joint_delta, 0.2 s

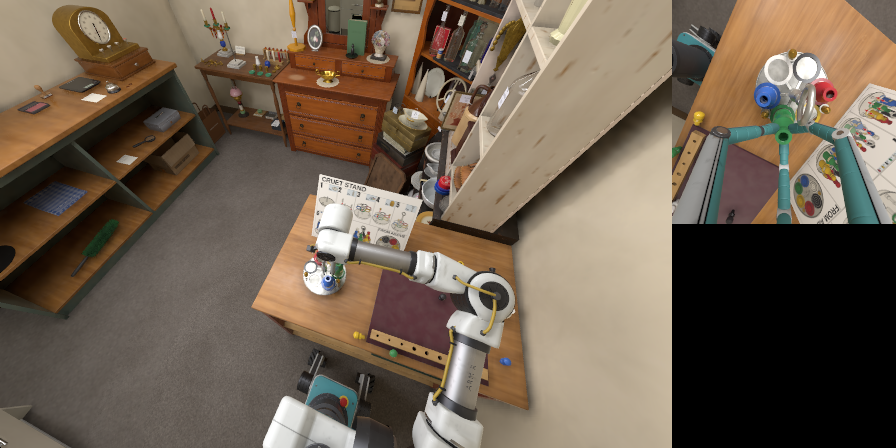R joints 118 8 -86 104 107 -93 92, 501 138 957, 3 -1 -100, 100 9 3, 15, tips 0 -15 198, 11 7 199, -12 7 199. Torso joints 219. Base. Camera 194 23 1727, 51 20 -84, 37 -93 0

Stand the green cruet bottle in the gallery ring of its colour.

R491501491510488507506485t500518494i475486489m526485488 B500500500
